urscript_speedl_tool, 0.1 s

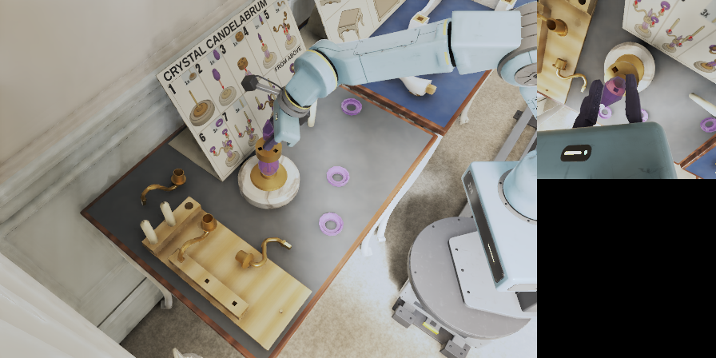R -4 694 576, -50 87 -1, -1 1 100, 34. Camera 878, -1 84 55, 100 1 0

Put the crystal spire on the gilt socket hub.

speedl(in_tool([0.013, 0.013, 0.002, 0.30, -0.18, -0.63]), a=5)
rq_move(136)
